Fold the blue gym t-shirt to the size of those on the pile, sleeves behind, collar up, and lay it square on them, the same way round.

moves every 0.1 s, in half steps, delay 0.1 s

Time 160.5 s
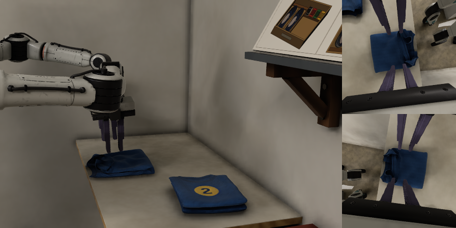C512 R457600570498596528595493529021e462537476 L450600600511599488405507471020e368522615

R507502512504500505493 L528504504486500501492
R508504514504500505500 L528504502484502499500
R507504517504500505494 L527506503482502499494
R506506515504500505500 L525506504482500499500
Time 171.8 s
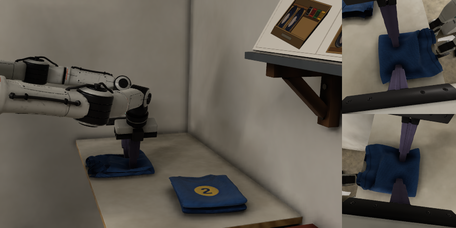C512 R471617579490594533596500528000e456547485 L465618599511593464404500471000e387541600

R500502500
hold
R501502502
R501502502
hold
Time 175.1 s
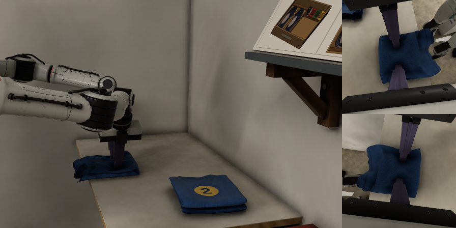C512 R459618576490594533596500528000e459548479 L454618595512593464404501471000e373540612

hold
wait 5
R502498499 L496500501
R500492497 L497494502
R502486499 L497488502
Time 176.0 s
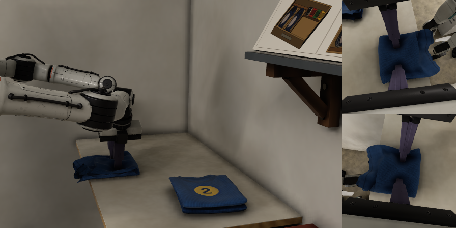C512 R459617575490594533596500528000e459548479 L453617595511593464404501471000e372540612

R502482499 L500482503501500502500
R502480499500498500500 L500480503
R500480497 L498480501
R500478497 L497480502
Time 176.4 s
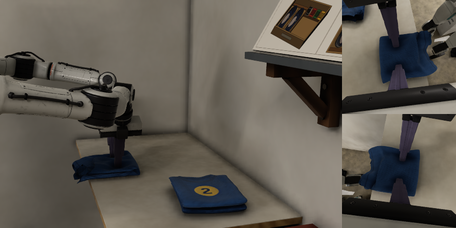C512 R459614575490594533596500529000e460546478 L453614596511593465404500471000e372538613

R500478497 L498478504501500502500
R502478496 L500478503
R502478496499500498515 L498478501503500500515
R501478494501500494500 L494476502505500496500
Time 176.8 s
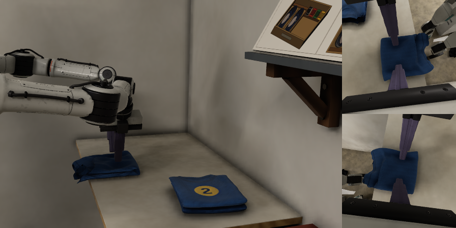C512 R459609574490594532596500529000e461544477 L452609596510593466404499471000e372536613

R498476494502500489531 L492474503506500491531
R494474492501500487500 L490474500506500488500
R489474491501500487534 L486474501507500490518e460478520
R483474487501500487500 L480474500507498490500
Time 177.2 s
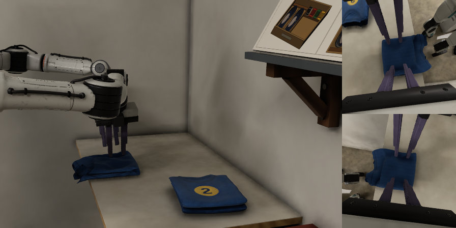C512 R458603573498594533595492529041e462540475 L450603596516594470405507471041e366533617

R479474485501500487517 L476474498507498490518
R476476488502500486500 L473476497509500489500
R475482489501500484514 L473480497509500489514
R475488489501500484500 L474488495508500487500
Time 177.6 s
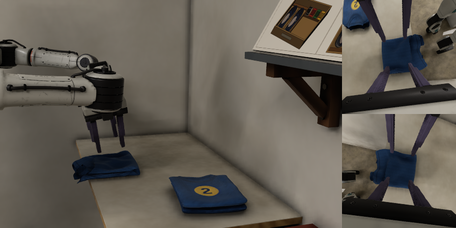C512 R454598570508593535594481529075e464536473 L445598596525594477406518471075e355529621

R476494491501502484509 L475496496508500487509
R476498491501502484500 L475498496509498486500
R474498492503500483509 L475500493508498484509
R473500490503500480500 L472500493508498484500
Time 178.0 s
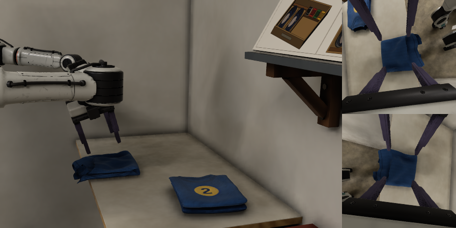C512 R448596568520591536591469528097e464533474 L440596595536592484409530472097e344529623

R471502491503500480509 L471502494510498483509
R471502491503502483500 L470502492510498483500
R474502492503502483508 L471502491509498486509
R474504492504500482500 L472504493509498486500
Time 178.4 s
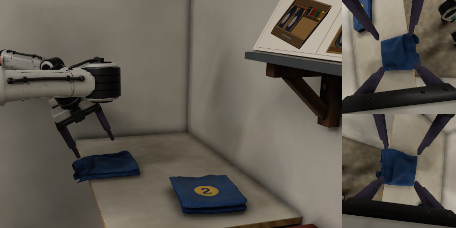C512 R442596566533586538586456526115e462532477 L433597593548587492414544473115e332530624

R476504491503500480509 L476504495508500484508
R477504492501502482500 L478504497508500484500
R481504494503502483504 L479504495508498484504
R485504496502500486500 L485504496508498487500
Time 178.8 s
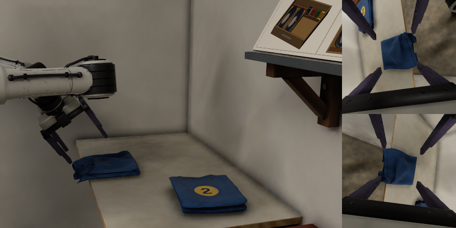C512 R437597564545580540579443524128e459531483 L428597592558581498421556476128e321532623

R488506497502500486500 L488506497506498488500
R489510495503500488500 L489510498505500489500
R489514495503500490500 L488512497502500489500
R490516497503500490500 L490516497503500490500
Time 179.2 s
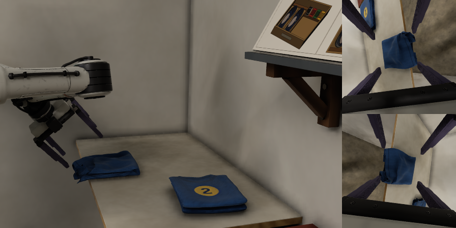C512 R434599563553574542573435522128e455532488 L425599592566575502427565478128e315533622

R492518499503500490500 L492520496503500490500
R493520498501500492500 L493520498503500490500
R495522496501500492500 L494520499503500490500
R494522499503500490500 L494522499502500493500
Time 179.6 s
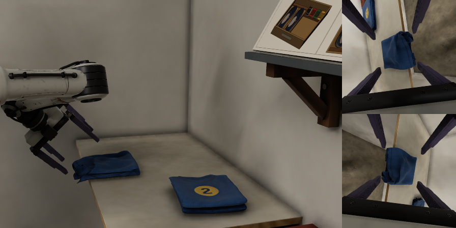C512 R432603562558569543568430521128e452534492 L423603591571570504432570479128e311535621

R494520499502500493500 L494522499501500494500
R497518500502500493500 L496520498502500493500
R497518500502500493500 L497518500502500493500
R497518500501500494500 L499516498501500494500
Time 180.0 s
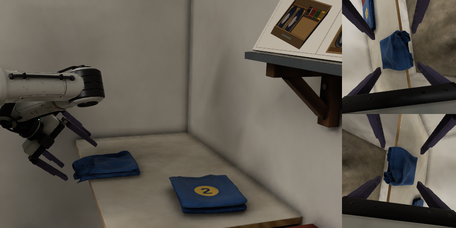C512 R431608562562564544563425520128e449537495 L422608591575566505436574481128e309537620

R500516500 L498514501501500494500
R500508500500500497500 L498510501
hold
L500500500
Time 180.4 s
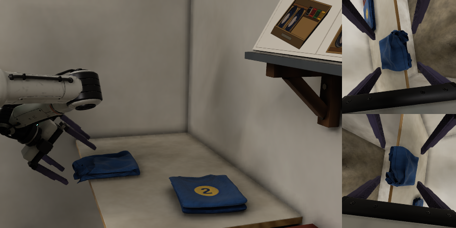C512 R431610562564562545561423519128e448539496 L422610591577564505438576481128e309538620

hold
R500502500
R500506500 L502504499
R499510498502500499500 L502508499502500499500
R499510498 L500510500500500497500
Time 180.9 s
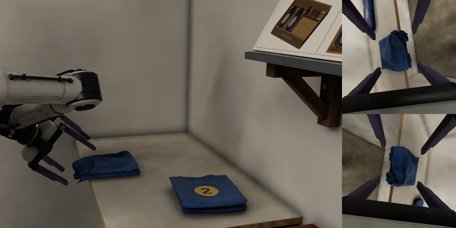C512 R431611562564562545561423519128e447540497 L422611591577564505438576481128e309539620

R500510500500500497500 L499510498500500497500
R500510500 L499512498500500497500
R500510500500500497500 L500512500500500497500
R500510500500500497500 L501510502500500497500
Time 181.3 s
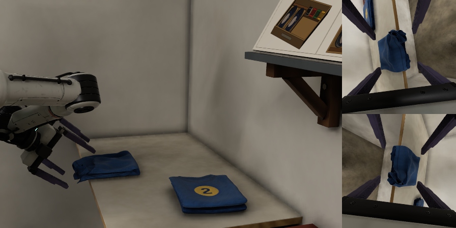C512 R431613562565561545560422519128e447541497 L422613590579562506440578482128e310540620

R500510500500500497500 L503510500
R500512500500500497500 L502510499500500497500
R500512500502500496500 L500510500502500496500
R500510500 L500510500502500496500
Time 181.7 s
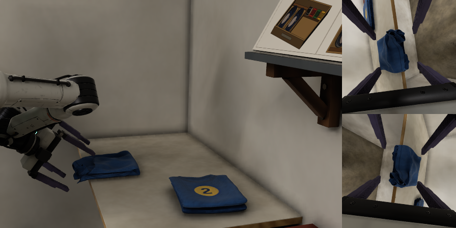C512 R431616562567559546558420518128e445543498 L423615590580560506442579482128e310541620

R500510500502500499500 L500510500
R500510500500500497500 L500510500500500497500e510502500
R500510500502500496500 L500510500502500496500
R498510501502500496500 L500510500502500496500
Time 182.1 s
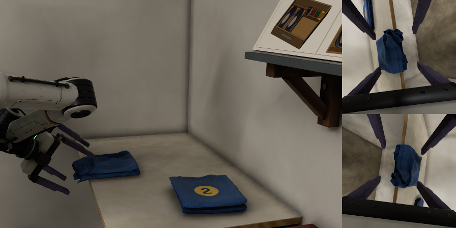C512 R431618562568557546556419517128e444545499 L423618590581558507444581483128e311542620

R500510500502500496500 L500510500502500496500
R504508502500500497500 L504510502502500496500
R506508501500500497500 L507508502500500497500
R508508501500500497500 L508506501500500497500
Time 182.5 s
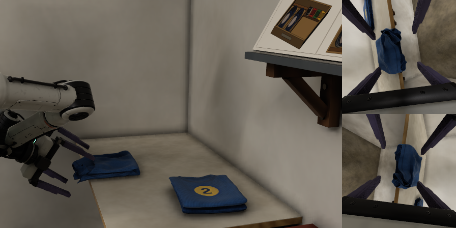C512 R432620562570554547554417516128e442546500 L423620591583555507446583484128e312544620

R510506503500500497500 L508506501500500497500
R510506503 L510506503
R510504503 L510504503
R511502502500500497500 L510502503500500497500
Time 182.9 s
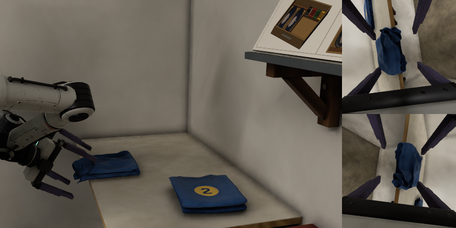C512 R434621563571553547552416516128e442547500 L425621591584554507448584484128e314546620

R512502503 L510502503
R510502503 L511502502
R511500502 L512500503
R512500503 L511500505
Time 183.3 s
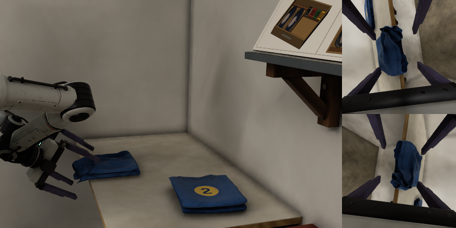C512 R436622563571552547551416516128e443547499 L428621592585553507449584484128e315547620

R511500505 L511500505
R510500503 L511500502
R511500502 L511500502
R511500502 L511498505502500499500
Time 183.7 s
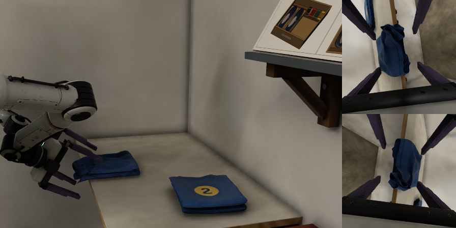C512 R438622564571552547551416516128e444546499 L430622592585553507449584484128e317547621

R510500503 L511498505
R511500505 L510500503
R512498503 L511500502
R512498503 L511500502
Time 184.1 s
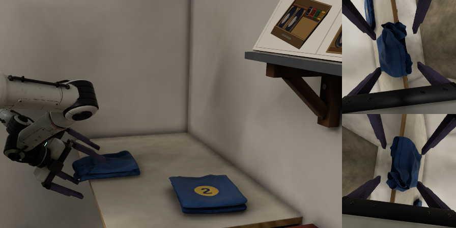C512 R441622565571552547551416516128e445546498 L432621593585552508449585485128e319548621

R510500503 L510500503
R510500503 L510500503
R510498503 L510498503
R507496502 L507498502
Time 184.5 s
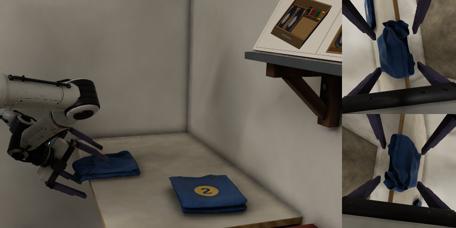C512 R443621566571552547551416516128e446545497 L435621594585552508449585485128e321548621

R503496500 L503496500
R497494500 L497492500
R496492498 L494490499
R494490499 L494490499
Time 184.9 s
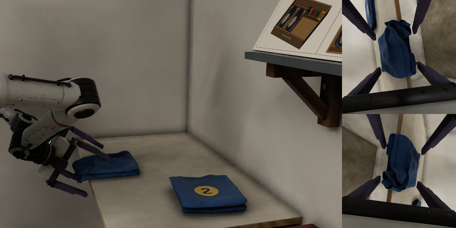C512 R444620566571552547551416516128e446544497 L435620594585552508449585485128e321548621

R496490498 L496490498
R494490499 L496490498
R494488499 L494490499
R494488499 L494490499
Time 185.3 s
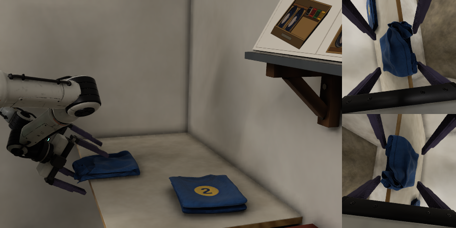C512 R442618565571552547551416516128e446543497 L434618594585552508449585485128e320547621

R497490500 L496490498
R497490500 L497490500
R496490498 L498490501
R496490498 L497490500
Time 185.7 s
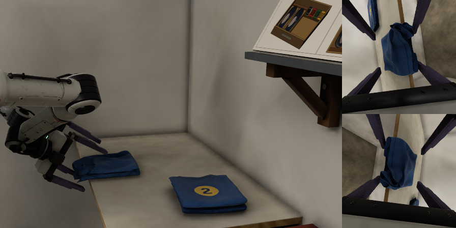C512 R442616565571552547551416516128e447542497 L433615593585552508449585485128e318545621

R499490498 L498490497
R500490500 L499490498498500501500
R500488500 L500488500
R500488500 L501488502
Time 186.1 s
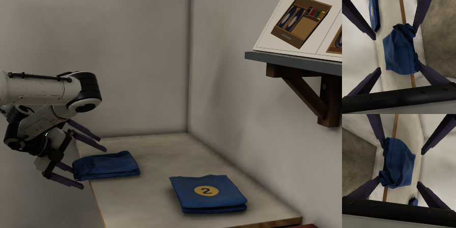C512 R441613565571552547551416516128e447541497 L433613593585553508449584484128e317544621

R501490502500500503500 L501490502500500503500
R503490500 L502490499
R503490500500500503500 L503488500500500503500
R503490500500500503500 L503490500
